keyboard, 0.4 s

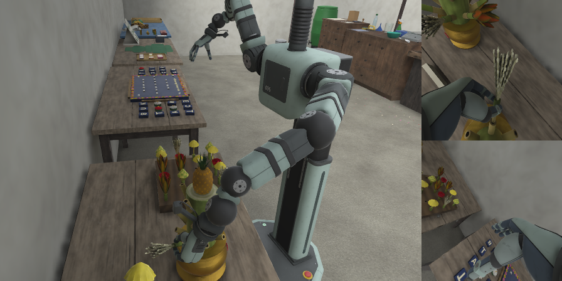R -37 354 1526, 0 100 0, -90 0 -43, 81, tips 13 -10 103, 18 89 104, 3 90 105, -11 90 102. L -73 612 555, -52 55 66, 7 -74 67, 1, tips 13 -30 103, 13 -50 104, 5 -38 53, -8 -36 47. Base. Camera 1513, 1 47 88, 100 -3 0

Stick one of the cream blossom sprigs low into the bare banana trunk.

L> d2 f3 w4 x1
